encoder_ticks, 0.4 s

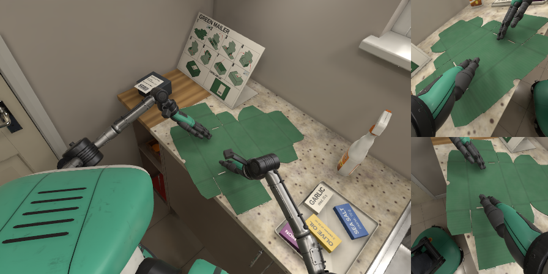R joints 65 54 -54 112 82 -80 38, 453 -126 941, -42 23 -88, 88 35 -33, 30, tips 55 104 74, 27 143 97, 5 155 101, -17 147 96, -39 121 88. L joints 66 25 -40 69 77 -87 -21, 581 105 916, -30 -9 -95, -56 82 11, 30, tips 55 -104 74, 27 -143 97, 5 -154 101, -19 -147 95, -39 -121 88. Torso joints 234. Base. Camera 6 -211 1708, 61 24 -76, 42 -90 5
2793,2668,1438,3319,2986,1141,2485,30,55,104,74,27,143,97,5,155,101,-17,147,96,-39,121,88,2798,2328,1597,2831,2919,1059,1810,30,55,-104,74,27,-143,97,5,-154,101,-19,-147,95,-39,-121,88,234,0,0,2048

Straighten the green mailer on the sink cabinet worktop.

2771,2717,1452,3346,3016,1139,2476,28,56,103,75,27,143,97,2,152,104,-20,142,101,-40,123,85,2758,2353,1595,2927,2917,1044,1869,27,55,-104,74,27,-143,97,4,-149,106,-18,-139,103,-40,-123,85,233,0,0,2048
